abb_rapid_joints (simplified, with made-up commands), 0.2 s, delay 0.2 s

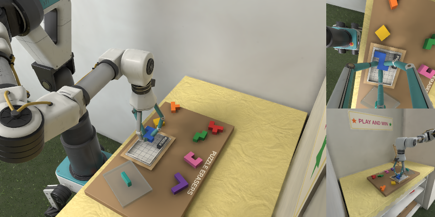R joints 79 41 -97 132 72 -86 116, 419 -75 63, 0 0 -100, 91 -41 0, 19, tips 0 -15 199, 14 9 199, -14 8 199. Torso joints 376. Camera 785 -675 800, -33 67 -66, 91 41 -4
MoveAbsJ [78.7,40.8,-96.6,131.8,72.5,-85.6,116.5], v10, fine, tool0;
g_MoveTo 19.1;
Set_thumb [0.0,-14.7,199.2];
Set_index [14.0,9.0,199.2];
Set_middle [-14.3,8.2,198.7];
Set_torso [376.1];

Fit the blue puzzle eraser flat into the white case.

MoveAbsJ [77.2,40.3,-97.7,130.6,70.3,-84.5,114.5], v60, fine, tool0;
g_MoveTo 4.3;
Set_thumb [0.0,-11.7,199.1];
Set_index [9.5,6.0,198.2];
Set_middle [-10.4,6.3,198.0];
